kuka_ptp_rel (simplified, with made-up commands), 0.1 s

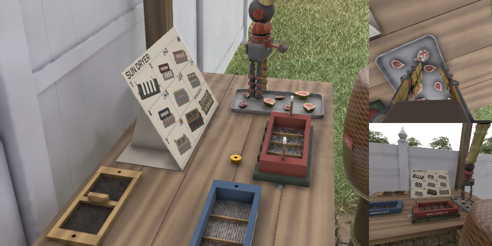R joints 37 19 35 103 -12 24 10, 402 -310 39, -5 -7 -100, -59 -81 8, 49. Torso joints 279. Camera 737 1114 672, -4 -88 -47, -100 6 -2

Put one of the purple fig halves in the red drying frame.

PTP_REL {A1 -0.05, A2 0.30, A3 0.17, A4 -0.16, A5 -0.17, A6 -0.30, A7 0.23}
GRIP(48.1)
